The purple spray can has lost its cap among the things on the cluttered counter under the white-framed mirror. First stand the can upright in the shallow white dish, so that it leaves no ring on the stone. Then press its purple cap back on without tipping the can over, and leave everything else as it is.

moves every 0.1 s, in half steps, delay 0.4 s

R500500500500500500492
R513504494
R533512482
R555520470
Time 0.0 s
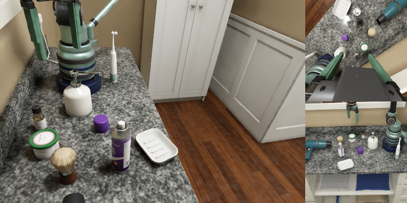C534 R455549355500600500449500414080

R574528460
R585534454
R587538454
R583546454
R578556457
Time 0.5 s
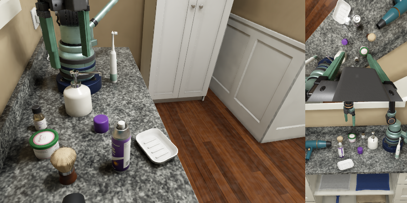C534 R464552350500600500449500414072

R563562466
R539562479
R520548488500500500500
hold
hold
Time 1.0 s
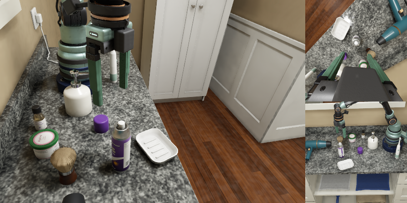C534 R487566339500600500449500414072

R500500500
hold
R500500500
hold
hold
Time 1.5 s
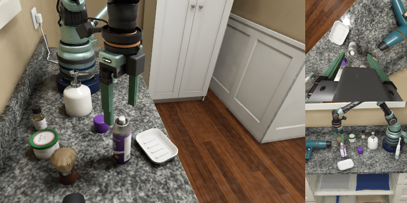C534 R491573337500600500449500414072

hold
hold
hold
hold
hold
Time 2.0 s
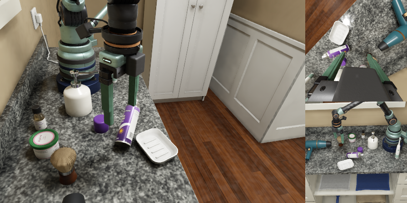C534 R491574337500600500449500414072

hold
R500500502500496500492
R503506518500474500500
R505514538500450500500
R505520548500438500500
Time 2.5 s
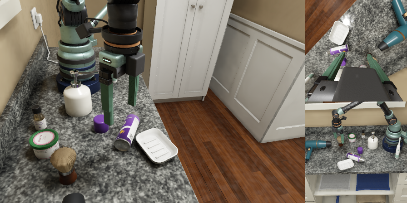C534 R491573337500600500449500414072

R505520552500432500500
R506520554500430500500
R505520552500432500500
R505520552500430500500
R505520552500430500500
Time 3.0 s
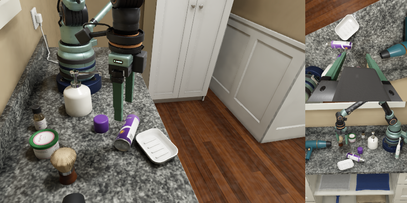C534 R492577345500600500486500401064

R505520552500430500500
R507522550500430500500
R507528548502430502500
R504534544502430502500
R503540538500430500500
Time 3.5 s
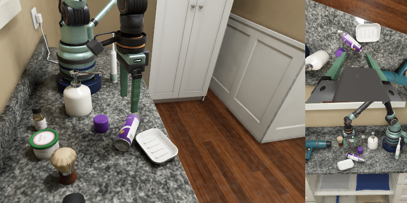C534 R493582360500600500550499414064

R503546530500434498500
R504552520500452500500
R502552512500472500500
R499532506500488500500
hold
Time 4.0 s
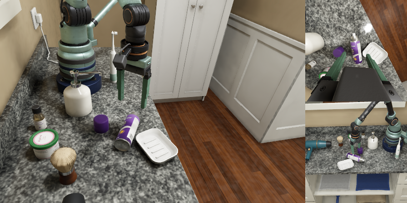C534 R494591372500600500593500463064

R500500500
hold
R500502500
R500516500
R498534500
R498550500
R500558498
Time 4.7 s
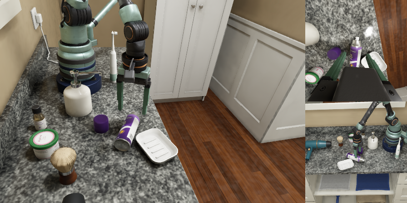C534 R494600374500600500598500482064

R500552498
R500538500
R500520500
hold
hold
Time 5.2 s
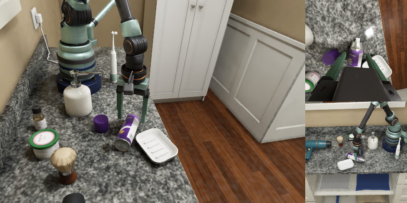C534 R494610374500600500598500481064

R500500500500500500470
hold
hold
hold
hold
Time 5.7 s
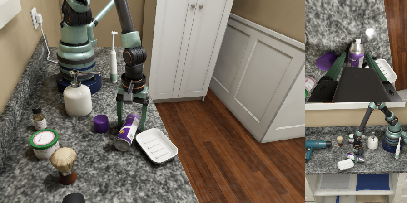C534 R494616374500600500598500481064

hold
R500476500
R500456500500504500500
R502452502500522500500
R503456504500544500500
R503464506500558500500
R505470507500564500500
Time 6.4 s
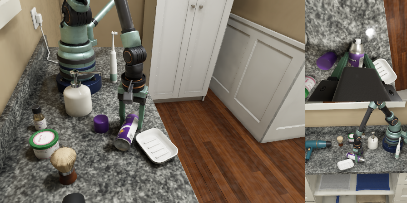C534 R494614374500600500598500481047

R508476511500566500500
R511480516500568500500
R514486520500568502500
R516492521500568502500
R518498521500568500500
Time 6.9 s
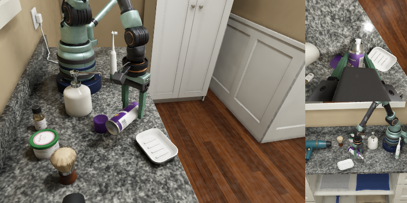C534 R495603375500600500582500443047

R518504521500568500500
R516512519500566500500
R513516518500566500500
R511520514500566500500
R508524511500566500500
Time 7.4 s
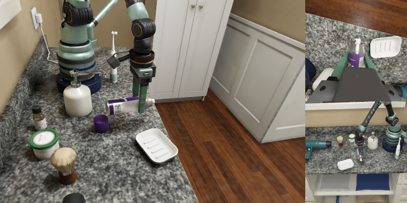C534 R499600381500600500531500405047

R505528507500568500500
R503530506500564500500
R502538502500540500500
R502542500500514500500
R500534500
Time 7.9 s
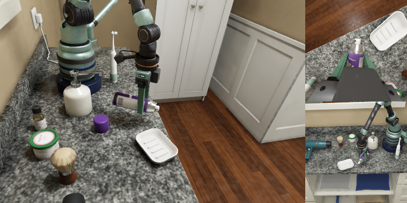C534 R502605385500600500469500405047

R500520500
R500508500
hold
hold
R500500500500500500515
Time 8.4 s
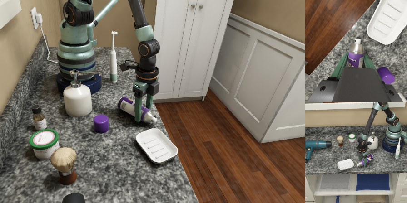C534 R503615386500600500441500419047

hold
hold
hold
R498500500505500507500
R496500503513500518500
R495500505519500525500
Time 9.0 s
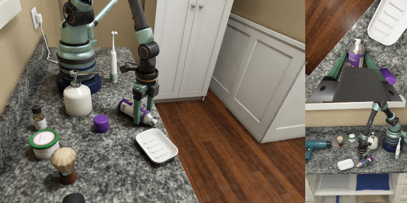C534 R503616386500600500441500419062

R495500505521500527500
R494500503519500527500
R494498503521500527500
R494498503521500527500
R495498505519500527500
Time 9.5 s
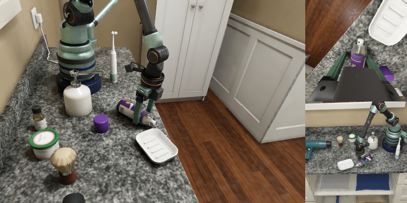C534 R502616387486598510441500419062

R495498505519500527500
R494496503521500527500
R496496503519500527500
R496496503519500527500
R496498503516500521500
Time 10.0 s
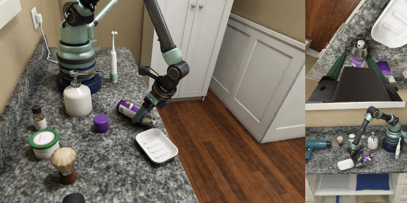C534 R501615388461588528441500419062

R498498500508500511500
hold
R500500500
R500500500500500500472
hold
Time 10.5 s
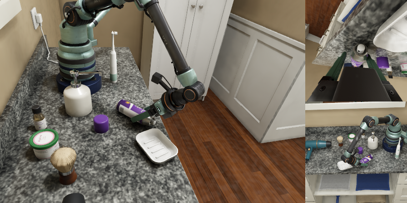C534 R500615388443571542441500419062

hold
hold
hold
hold
R500480500498500498500
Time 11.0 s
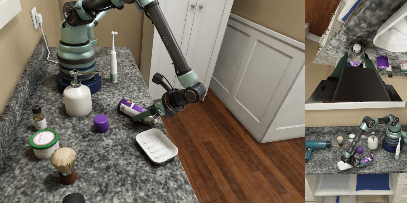C534 R500614388442570542441500419048

R500458500495500495500
R504450497482502481500
R507452495472504467500
R509452492466504459500
R510452488466506457500
R512452479466506457500
R515456473468506459500
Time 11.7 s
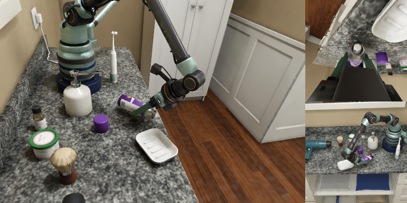C534 R500607388448577537441499420047

R519462462466506457500
R524468451466506457500
R524476443466506459500
R524484441464506460500
R523486439462506460500
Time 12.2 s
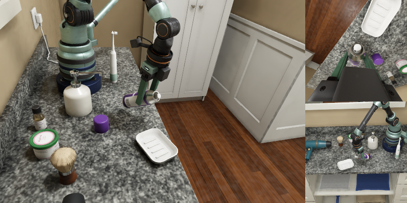C534 R504594383487599510436499423047

R523486437462506460500
R523486435460506461500
R521490435461506462500
R516502444471506475500
R511514459483504487500
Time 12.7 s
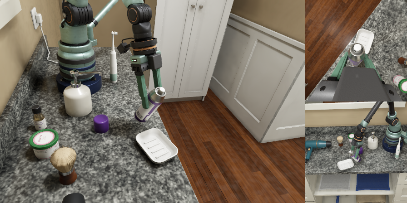C534 R510588368526594476432501427047

R506512477
R502504491
hold
hold
R498512502
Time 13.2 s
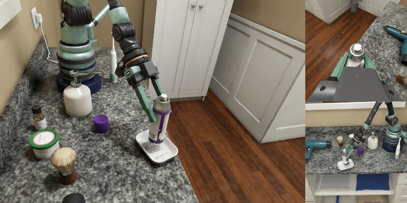C534 R515588354548572451428500430047

R497526507
R497528507
R500524502
R500516500
R500510500
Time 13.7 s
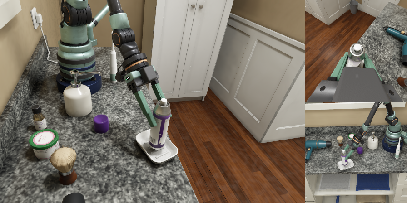C534 R515591353549572450428500430047

R498510500500500500500
hold
hold
R498504500
R500502500500500502525
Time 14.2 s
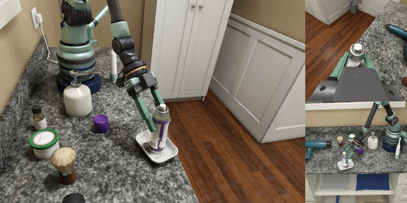C534 R516595353550571450428501430047

hold
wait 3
R500500500500500500500
hold
hold
R488488510501498506500
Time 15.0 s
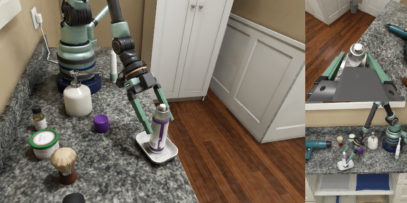C534 R516595353549571450428500430072

R475476521502494512500
R466476527506490519500
R460482526507486527500
R454490525507482529500
R451496523509482529500
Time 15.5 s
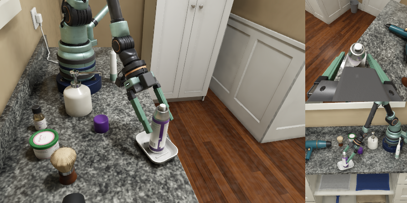C534 R515594354548572451429499430072

R447502520511482528500
R446506516511482528500
R446508516511482526500
R446508516513480526500
R444508516515480526500
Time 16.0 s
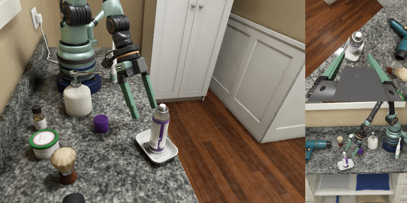C534 R503590361536585461441488420072

R444508516516480523500
R444508518516480521500
R446510518518478519500
R448516516520478519500
R450524515521480516500
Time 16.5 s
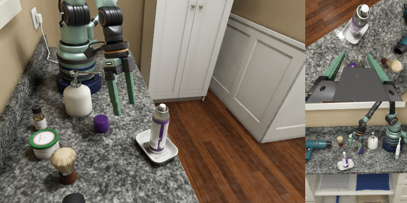C534 R489592366518596477460485409072

R462534513516484511500
R473540509509490506500
R487526504
hold
R500500500500500500500
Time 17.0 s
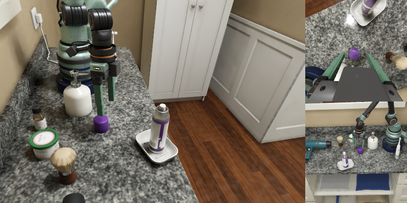C534 R474596371503600496481496402072

hold
R500504500
R500518500
R498534502
R498546502
R498552500
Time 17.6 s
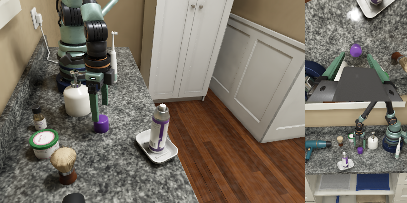C534 R471601372500600500486500401072

R500544498
R500532498
R500518500
hold
hold
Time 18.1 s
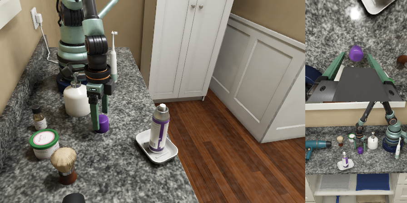C534 R470611372500600500486500401072

R500500500500500500462
R500500500
hold
hold
hold
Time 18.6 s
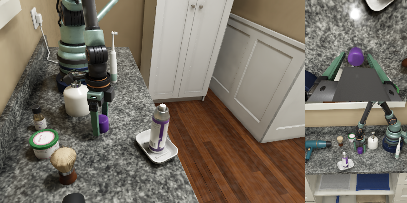C534 R470616372500600500486500401072

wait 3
R502478500
R506454499
R513432496
R523418490
R536416485
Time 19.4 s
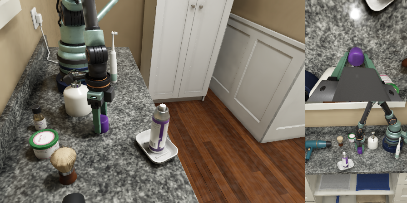C534 R470615372500600500486500401047

R549422481
R558426475
R562430472
R566434472
R566436472
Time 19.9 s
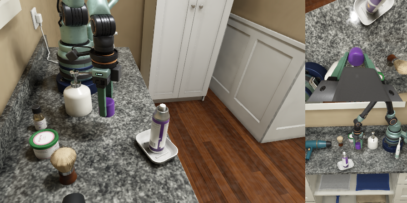C534 R477595370500600500486500401047

R568438471
R572442471
R575458468
R577476466
R562502472
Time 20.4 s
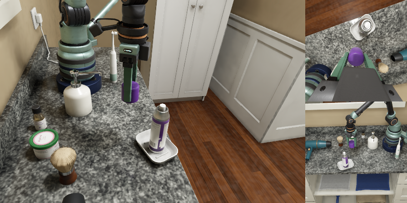C534 R495576362500600501486500401047

R541520482
R521516490
hold
hold
hold
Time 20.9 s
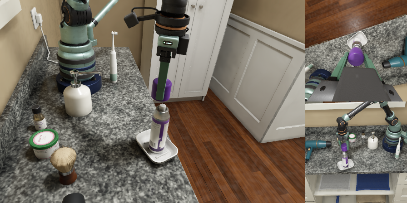C534 R514570354499600501486501401047

R498522502
R498544502
R498548500
R498544500
R500534500
R500522500
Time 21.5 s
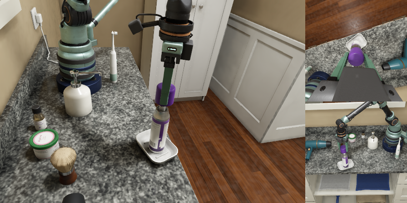C534 R515573354500600500486500401047

R500516500
R498520502
R498522502
R498522502
R498524502
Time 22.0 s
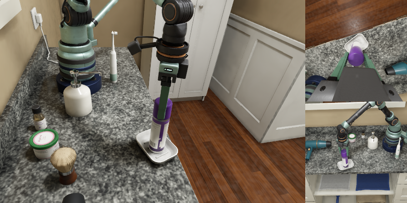C534 R515583354500600500486500401047

hold
hold
hold
R498514502
R498506502
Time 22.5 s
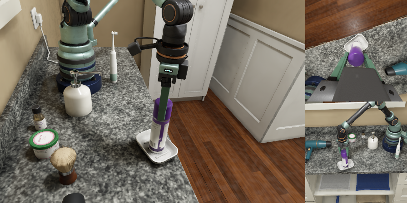C534 R515583354500600500486500401048

R498500502
R498494502
R498492500
hold
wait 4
R502496500
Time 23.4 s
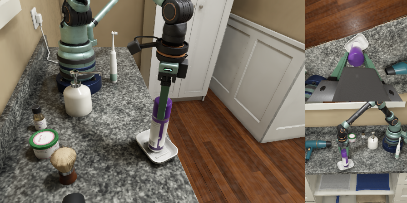C534 R515583354500600500486500401047

hold
hold
hold
R500504500
R500510500
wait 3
